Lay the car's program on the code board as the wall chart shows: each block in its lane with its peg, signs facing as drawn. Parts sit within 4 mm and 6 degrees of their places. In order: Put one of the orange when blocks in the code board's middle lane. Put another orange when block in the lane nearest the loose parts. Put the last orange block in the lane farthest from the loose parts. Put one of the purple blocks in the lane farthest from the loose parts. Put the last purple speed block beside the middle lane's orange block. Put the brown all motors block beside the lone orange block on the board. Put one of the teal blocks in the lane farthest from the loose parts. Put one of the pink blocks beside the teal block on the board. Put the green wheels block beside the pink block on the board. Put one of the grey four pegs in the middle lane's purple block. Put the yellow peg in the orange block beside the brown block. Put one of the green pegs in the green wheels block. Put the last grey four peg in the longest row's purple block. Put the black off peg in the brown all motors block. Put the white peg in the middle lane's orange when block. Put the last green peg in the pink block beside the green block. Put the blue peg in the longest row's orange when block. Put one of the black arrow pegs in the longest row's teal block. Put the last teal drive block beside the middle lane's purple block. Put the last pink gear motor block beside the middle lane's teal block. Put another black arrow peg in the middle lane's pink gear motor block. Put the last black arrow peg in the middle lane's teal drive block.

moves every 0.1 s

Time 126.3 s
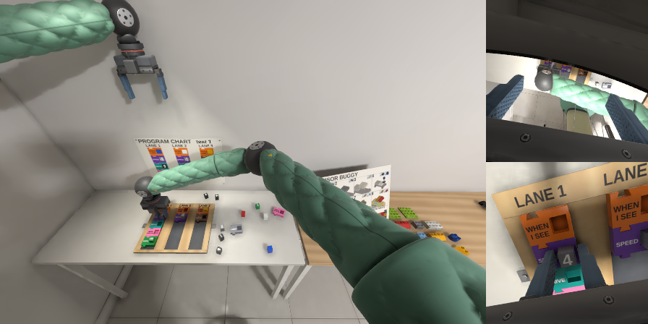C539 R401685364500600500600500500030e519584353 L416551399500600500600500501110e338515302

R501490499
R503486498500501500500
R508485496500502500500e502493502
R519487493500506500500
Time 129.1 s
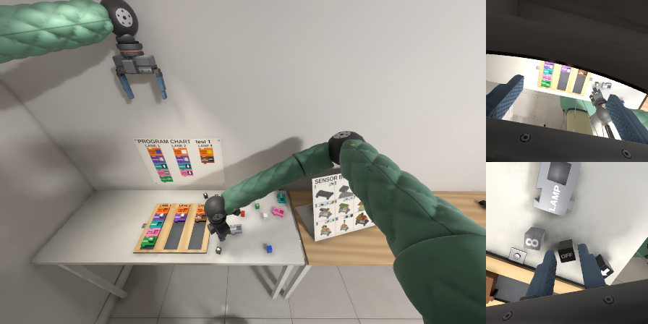C539 R477686338500600500561500421030e590579360 L415551400500600500600500501110e337515302

R500505499
R500502499
hold
R501499499
hold
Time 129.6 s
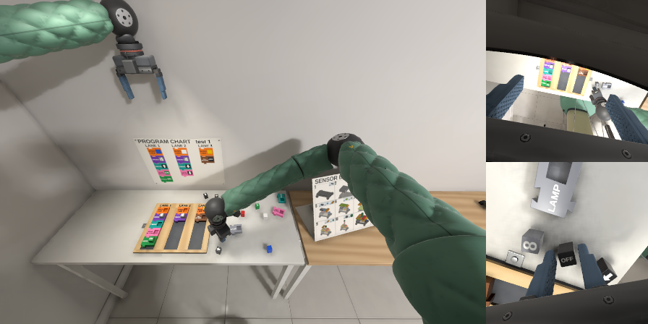C539 R477688339500600500561500421030e589580360 L415551399500600500600500501110e337515302

R501499499500500500470
hold
hold
hold
R501497499
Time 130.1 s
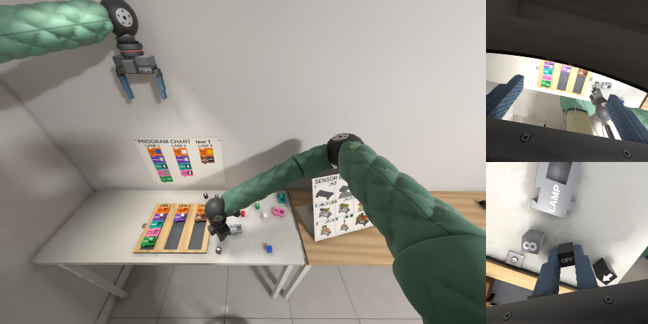C539 R477688339500600500561500421019e589580360 L415551400500600500600500501110e337515302

R501491499
R500483499
R499476501500498500500e499484503
R496473504500494501500
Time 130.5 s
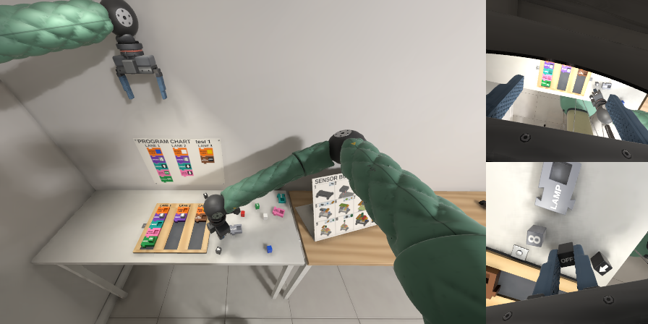C539 R476682339500600500562500421019e590576360 L415551399500600500600500501110e337515302

R488476511500487502500
R480482521500478503500e486481505
R473490529500469505500e477482505
R468495535499464506500e475491504
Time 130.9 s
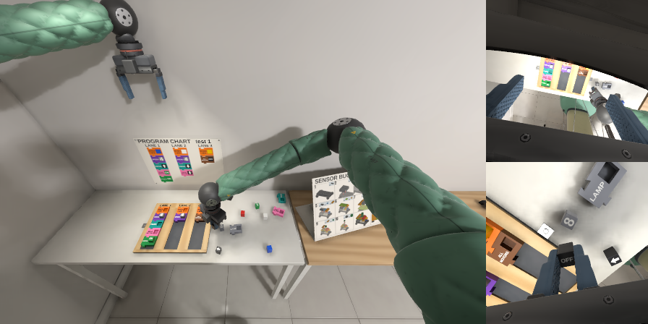C539 R468675347496600499583503444019e584567362 L415551400500600500600500501110e337515302

R466499535498462506500e475503503
R469504532498464505500e476513502
R475505525499471504500e478515501
R485505516499482503500e484514500
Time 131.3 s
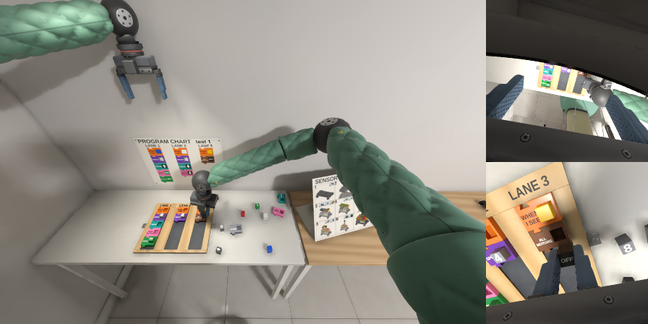C539 R455676361491599492599509491019e575569363 L415551399500600500600500501110e337515301

R493503507500490502500
R498501502
hold
hold
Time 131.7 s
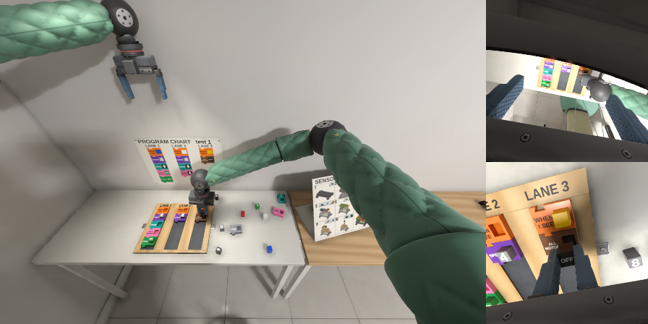C539 R453678363490599491599510500019e573570363 L415551399500600500600500501110e337515301

R501505499
R501511499
R502510499
R502505499501500500500
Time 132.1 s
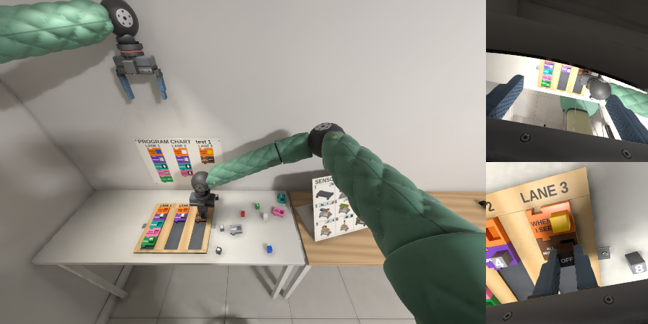C539 R453681363490599491599510500019e573572363 L415551399500600500600500501110e337515301

R503503500502500499500
R503502501503500497500
R501502500504500495500
R500503498505500494500
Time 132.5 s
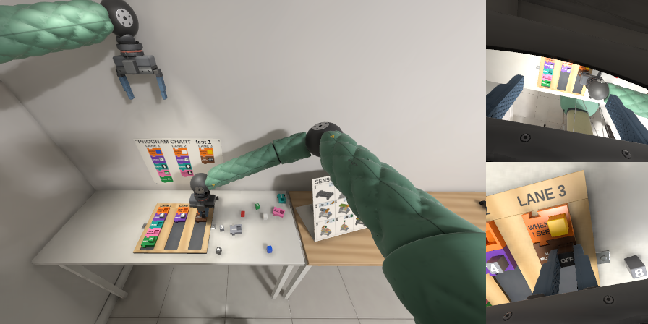C539 R453683364494600495600506500019e570572363 L415551399500600500600500501110e337515301

R500504498506500495500
R500503499505500496500
R501501499
R501499499501500499500
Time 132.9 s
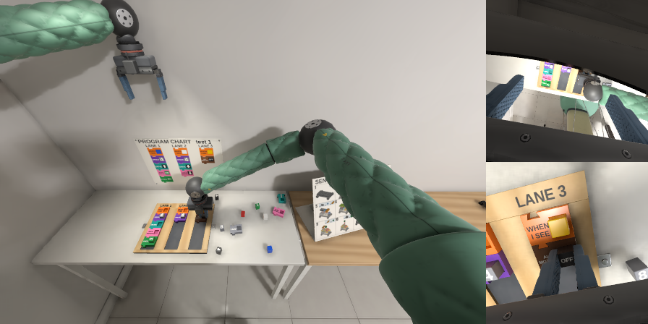C539 R453685364500600501600500501019e565570363 L415551399500600500600500501110e337515302

hold
hold
R501499499500500500511
hold
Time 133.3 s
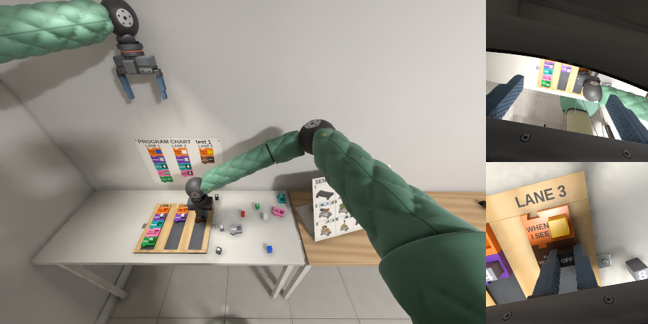C539 R453685364500600501600500501019e564570363 L415551399500600500600500501110e337515302

hold
hold
R500497498
R500494498
R501490499
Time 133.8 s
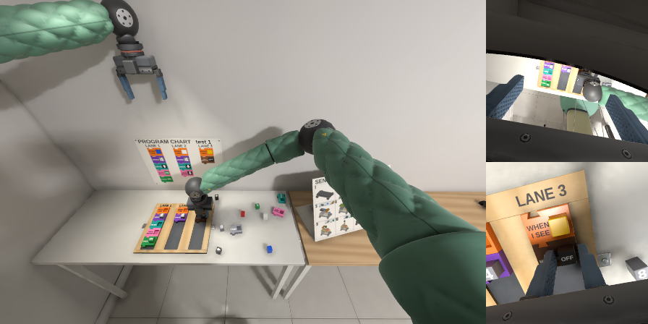C539 R453684363500600501600500501030e564569363 L415551399500600500600500501110e337515301

R504487499
R508485499
R520487499
R533490500e527493499
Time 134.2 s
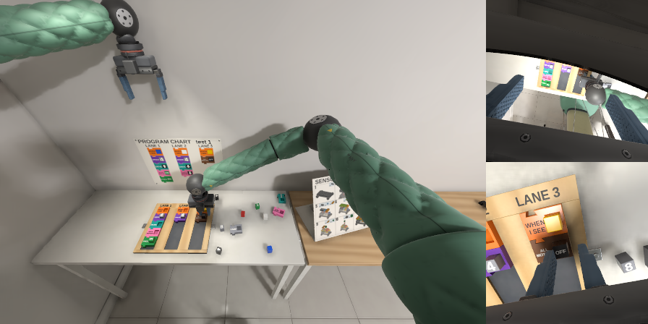C539 R457679364500600501600500501030e570565364 L415551399500600500600500501110e337515302

R547494500e538492498 Le503504506
R559496501e549492495
R565498501499499500500e554494492
R564497500
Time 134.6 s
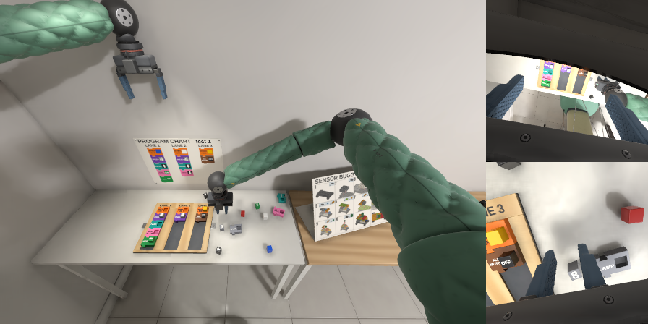C539 R480677364500600501600500501030e590560361 L415550399500600500600500501110e337515302

R564499500
R564499500
R564499500e552494482
R563500500e548492480
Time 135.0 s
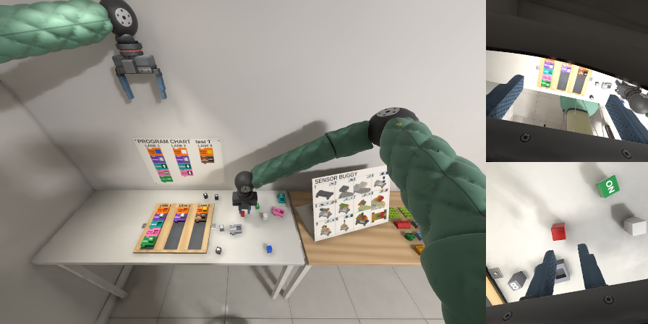C539 R507677365500600501600500501030e615556354 L415551399500600500600500501110e336515301

R557501500
R549501501
R535501500499499500500
R523501499
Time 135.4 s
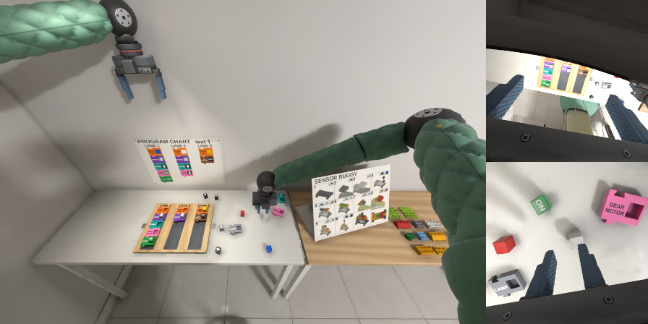C539 R527678366499600500600501502030e632554346 L414550400500600500600500501110e336515301

R511501499
hold
hold
hold
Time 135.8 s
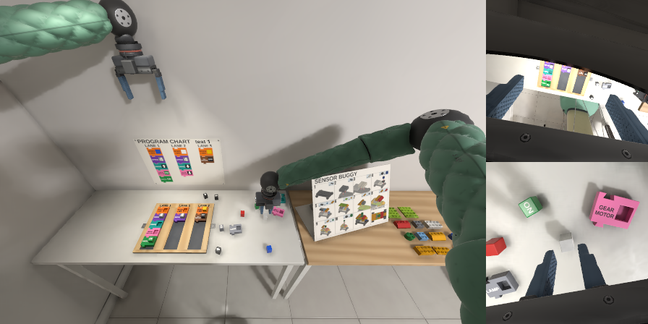C539 R530679366500600500600500502030e634554344 L414551400500600500600500501110e336515301

R501508499
R501516499501500500500
R501518499e496522502
R500514499e502527498
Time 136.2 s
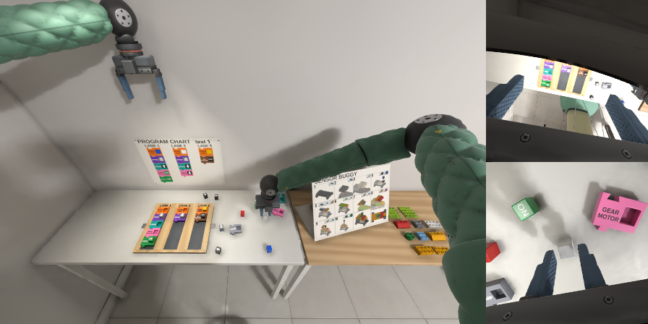C539 R530684366500600500600500503030e633559345 L414551400500600500600500501110e336515301

R501510499e501524498
R501506499
hold
hold
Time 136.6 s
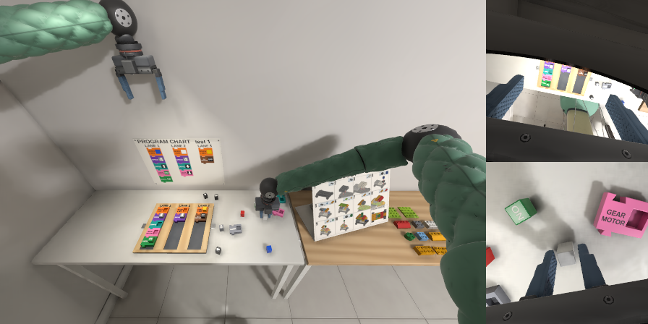C539 R530688366500600501600500502030e635564344 L414551399500600500600500501110e336515301

hold
hold
R501499499500500500470
hold
hold
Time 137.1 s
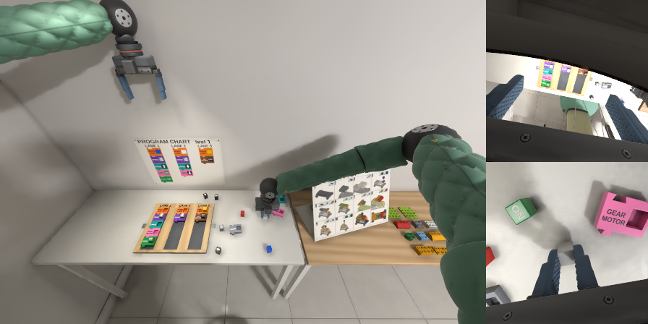C539 R530688366500600500600500502019e635564344 L414551400500600500600500501110e336515301

hold
R501498499
R501491499
R500483499
R498477499
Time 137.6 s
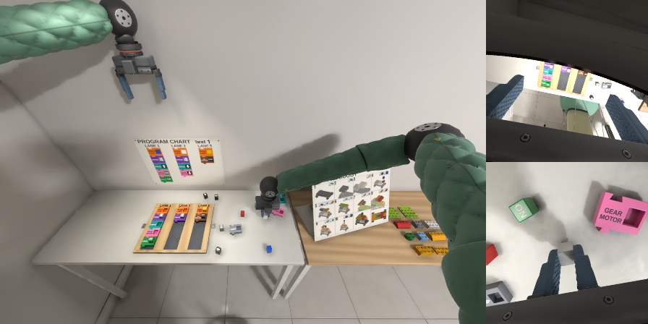C539 R530684366500600501600500502019e635562343 L414551399500600500600500501110e336515301

R494474500
R482476500499500501500
R470482501e475497515
R454488503499501501500e459500523
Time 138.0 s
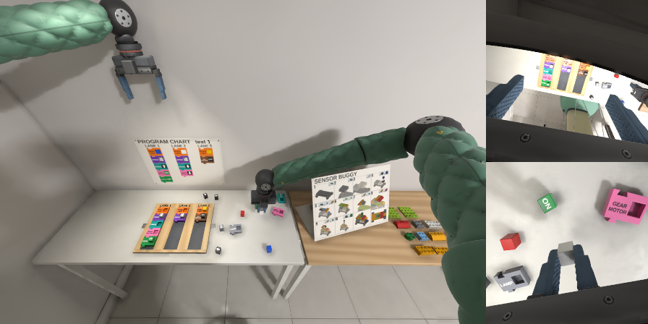C539 R522675366499600500600501502019e631558346 L414550400500600500600500501110e336515302

R442493505499501502500
R438497504498500502500
R437499503498500502500
R438498503499500502500e443513520
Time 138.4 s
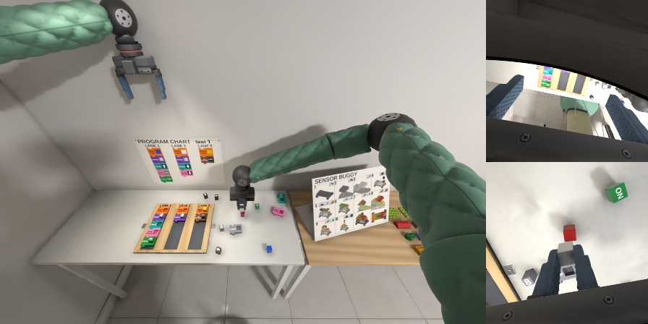C539 R497674368497600497600503502019e610562356 L415551399500600500600500501110e336515301

R439498503499500502500e444512517
R438498504499500503500e444514514
R438498504499501503500e444517511
R439498504499501502500
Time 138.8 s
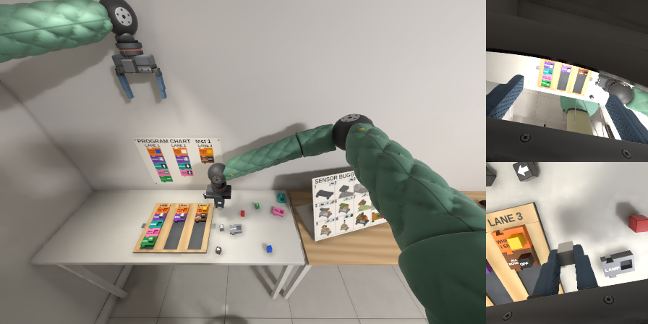C539 R470673370494600495600506501019e587565362 L415550399500600500600500501110e337515301

R439499504499500502500
R439499504499500502500
R440500504499500503500
R445503503499500502500
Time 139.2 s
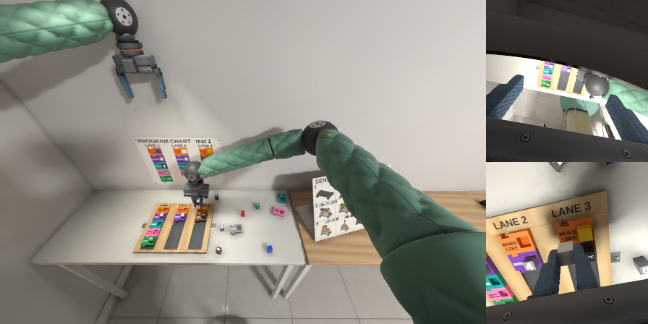C539 R443674372492599492600508501019e564572363 L415550399500600500600500501110e337515301

R454504503499500502500
R467506502
R481505501
R492503500
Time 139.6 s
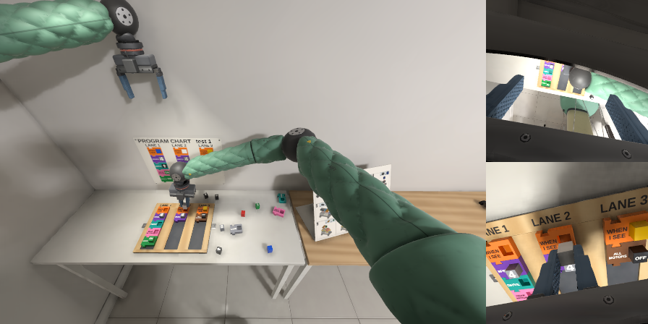C539 R428677373491599491600509500019e551577362 L416550399500600500600500501110e338515302

hold
hold
R501498499
R501499499
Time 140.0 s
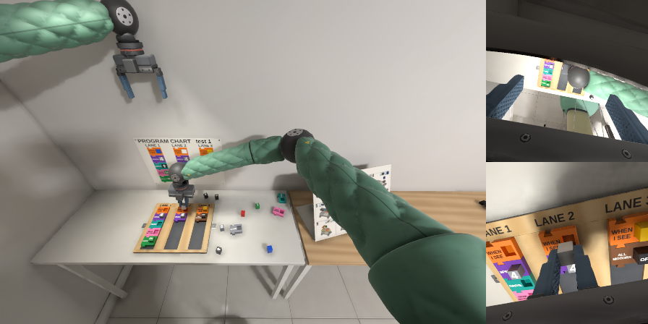C539 R427677373490599491600510500019e550577361 L416550399500600500600500501110e337515302

R501505499
R501510499499500501500e493511497
R501509499e494511497
R502505500500501500500
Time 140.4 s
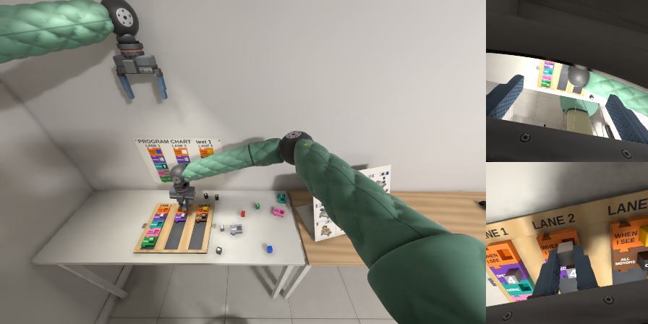C539 R427681373490599490599511500019e549579361 L416551399500600500600500501110e338515302

R503503500502501499500
R503501501503500498500
R502502500504500496500
R501503499505500494500
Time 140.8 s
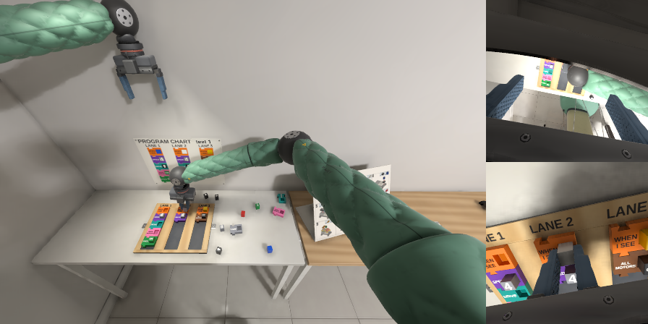C539 R427683374493600493600508500019e547579361 L416551399500600500600500501110e337515302

R500504498506500494500
R500503499505500495500
R501501499
hold
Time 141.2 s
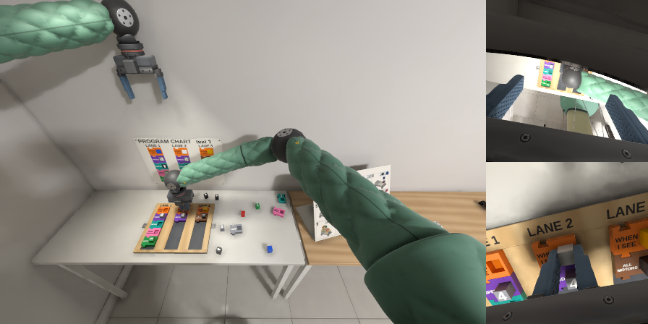C539 R427685373500600500600500500019e542576361 L416551399500600500600500501110e338515302

R501499499
hold
R501499499501500500511
hold
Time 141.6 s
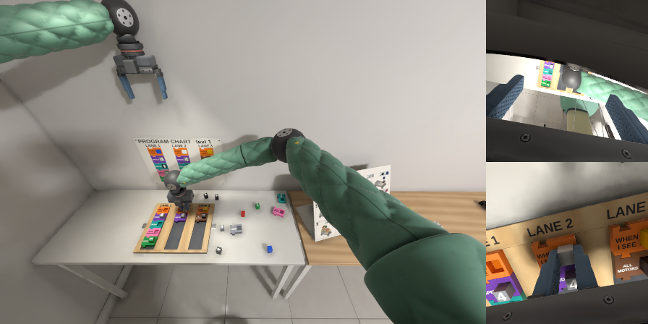C539 R427685373499600500600501500019e542576361 L416551399500600500600500501110e338515302

R501498499500500500500
hold
hold
R501495499
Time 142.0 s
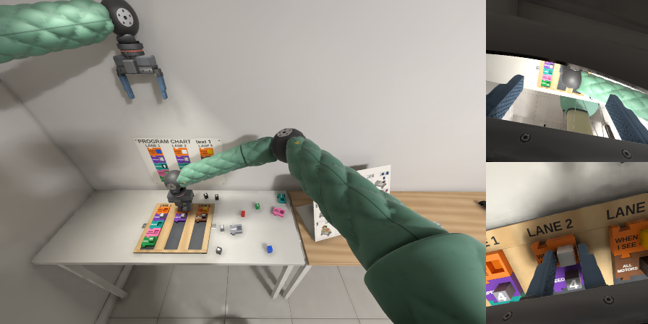C539 R427685373499600500600501500030e542576361 L416551399500600500600500501110e338515302

R501490499
R503486499500501500500
R508485499500503500500
R520487500500507500500
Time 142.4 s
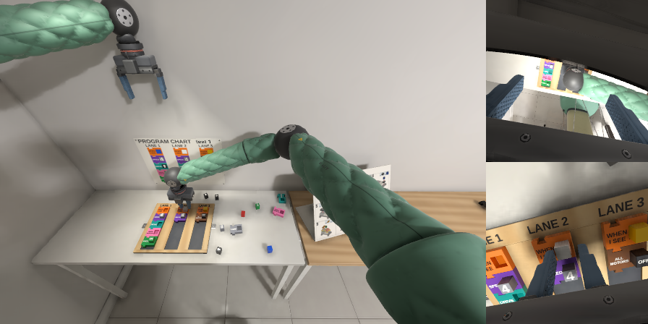C539 R429679373499600500600501497030e544573361 L416551399500600500600500501110e338515302

R534490502500513500500
R550493504500519500500
R562496504500523500500
R567497504500525500500
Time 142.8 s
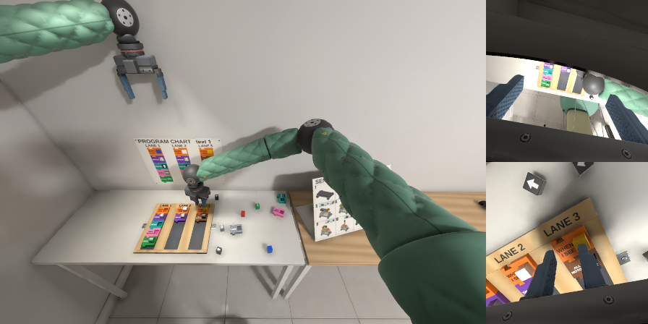C539 R451677375499600500595501468030e563569363 L416551399500600500600500501110e338515302

R566498504500526500500e553496498
R566499505500526500500e555497495
R566499504499526500500e555499492
R567499504499526499500e553498490
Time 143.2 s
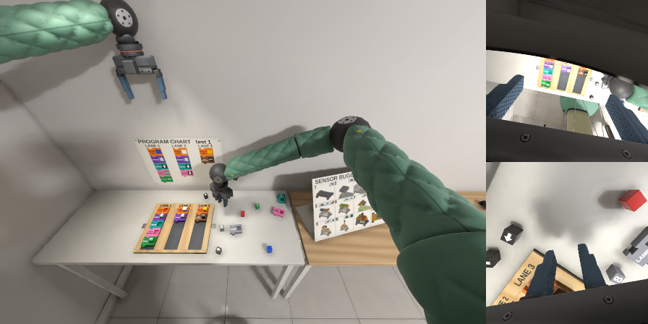C539 R479678378499600500575501434030e589566361 L415551399500600500600500501110e337515301

R567498504500526499500
R566499504500525500500
R564499504500525500500
R559501503500523500500e544502482
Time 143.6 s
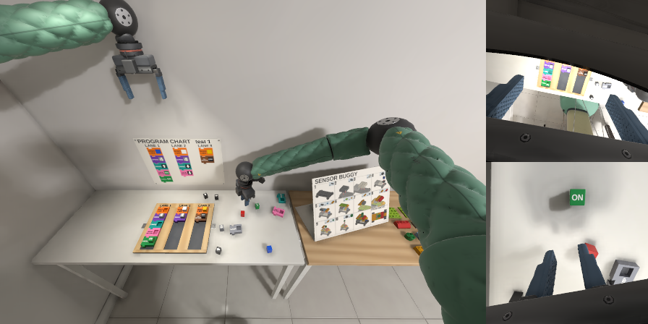C539 R507677380500600501545501411030e614564354 L415550399500600500600500501110e336515301

R550502502500519500500e535501484
R537502502500514500500
R523501501500509499500
R510500500
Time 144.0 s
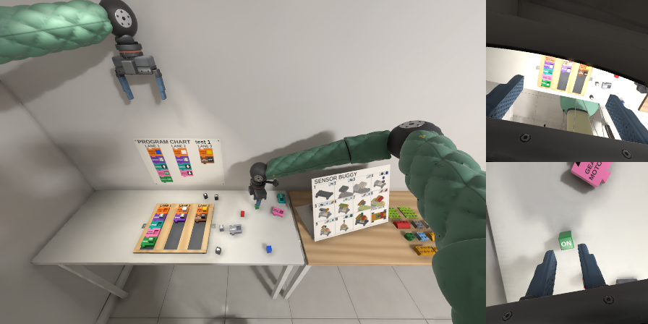C539 R520679381500600501528501404030e627564348 L414551399500600500600500501110e336515301

R504499500500501500500
hold
hold
R501508499
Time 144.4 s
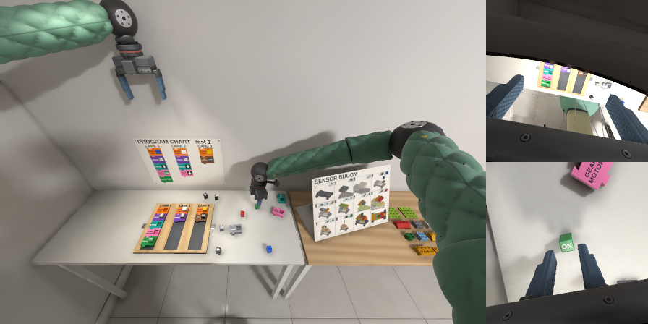C539 R521679381500600501528501404030e628564348 L415551399500600500600500501110e336515301

R501517499
R501518499
R501513500
R501509499
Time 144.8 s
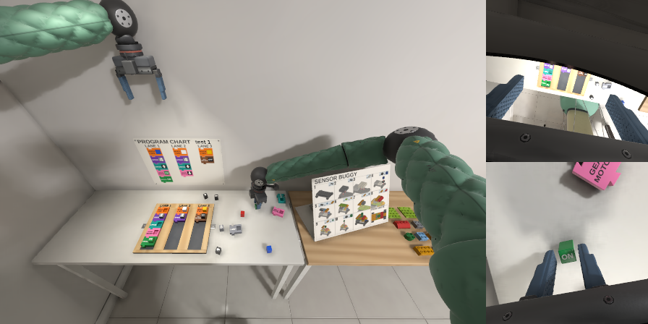C539 R521687382500600500528500404030e626568348 L415551399500600500600500501110e336515301

R501506499
hold
hold
hold
R501499499500500500470
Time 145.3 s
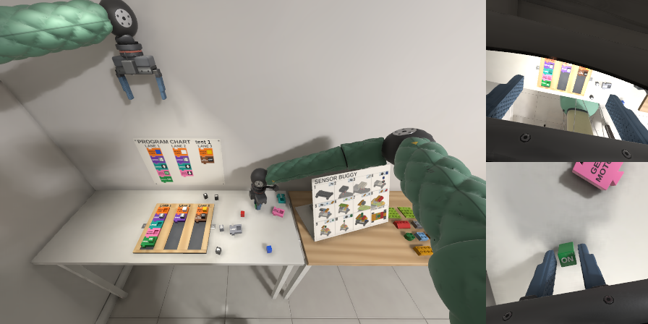C539 R521688382500600500528501404030e626569348 L415551399500600500600500501110e336515301

hold
hold
hold
R500495499
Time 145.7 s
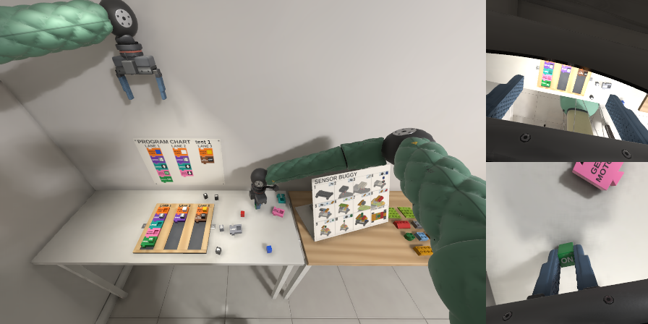C539 R521688382500600500528500404019e626570348 L415551399500600500600500501110e336515301

R500488499
R499479498e498491502
R497473497500499500500e499486502
R488474495500496500500e492490505
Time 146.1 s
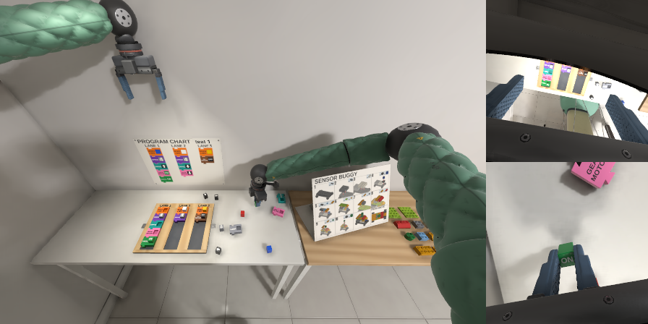C539 R520680381500600501528501404019e627564348 L414551399500600500600500501110e336515301

R476479492500492501500e483495509
R461486487500488501500e470498515
R447492483501484502500e458503519
R437495480501481502500e448507521
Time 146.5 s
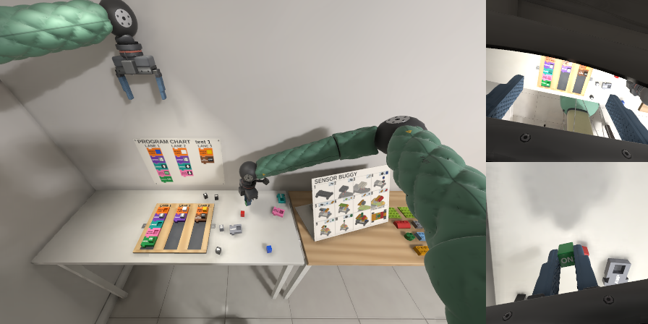C539 R504674377498600501544502410019e616562353 L414551400500600500600500501110e336515301

R434497479501480502500e444509520
R434498478500480503500e444512517
R437498479500480503500e444511514
R436498479500480503500
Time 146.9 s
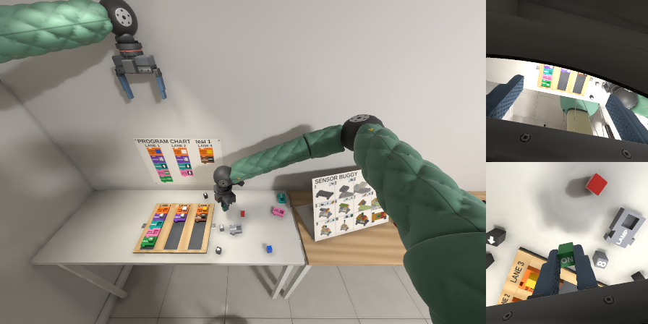C539 R476674367495600500569504428019e593564360 L415551399500600500600500501110e337515301

R437499479500481503500
R436499479500480503500
R437498480500480502500
R437499478500480502500
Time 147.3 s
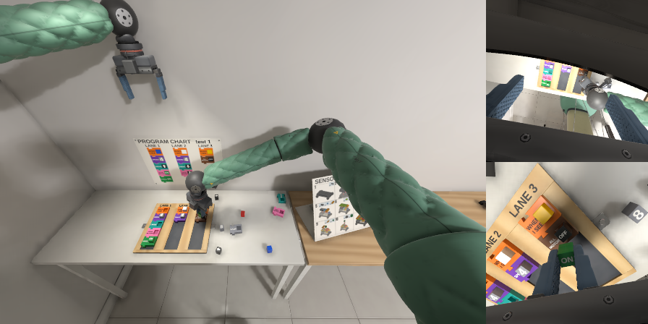C539 R448674359492600497587506451019e569569363 L415551399500600500600500501110e337515301

R437498479500481503500e441511498
R437498479499481503500e440512495
R438499479499481502500e439517491
R441501480500482502500
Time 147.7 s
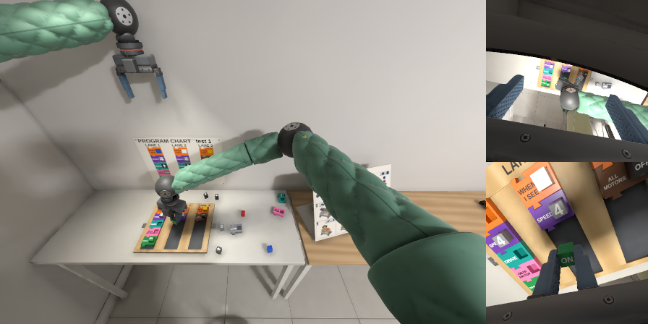C539 R421674350491599493597508478019e544573361 L415550399500600500600500501110e338515302

R446503482500483502500
R458505485499487502500
R473506490499491502500
R487504495500495501500
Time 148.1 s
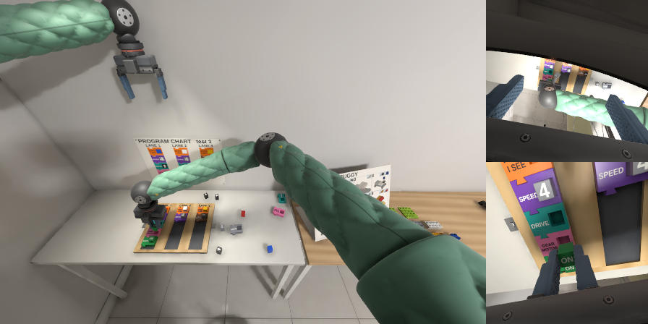C539 R402677344490599490600510498019e527579357 L416551399500600500600500501110e338515302

R496501497
hold
hold
hold
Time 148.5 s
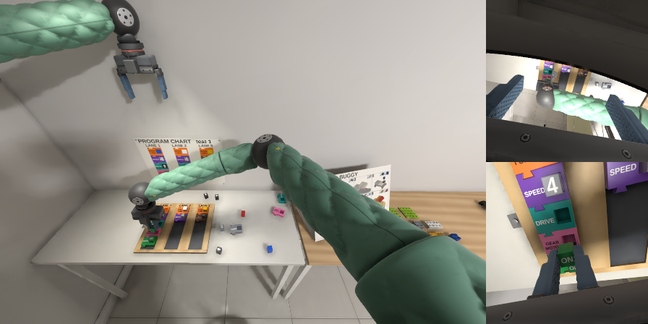C539 R401677343490599490599510500019e525579356 L416551399500600500600500501110e338515302

R501505499501500500500
R501511500502500500500
R502510500
R502505500
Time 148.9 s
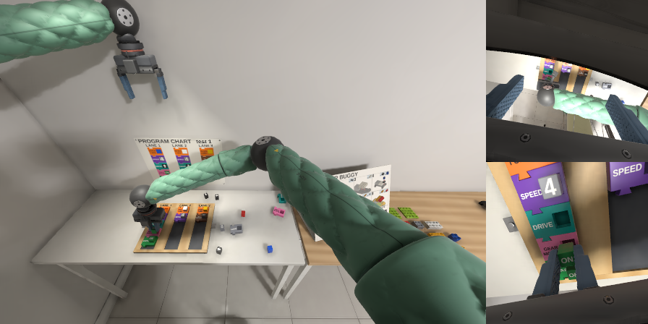C539 R401681343490599492600510500019e525581356 L416551399500600500600500501110e338515302

R503502501502500500500
R504502501503500498500
R502502500504500496500
R500503499506501494500
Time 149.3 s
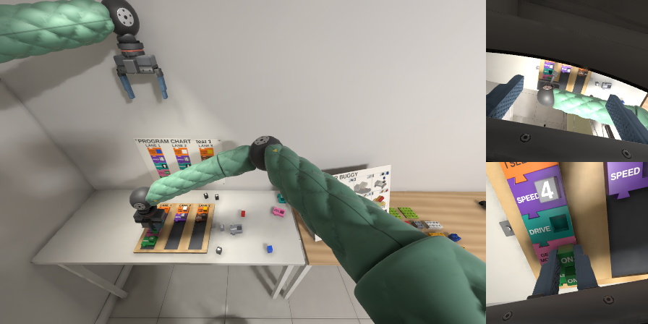C539 R401683344493600495600507501019e523580355 L416551399500600500600500501110e338515302

R500504498506501494500
R500503498505500495500
hold
R501499499
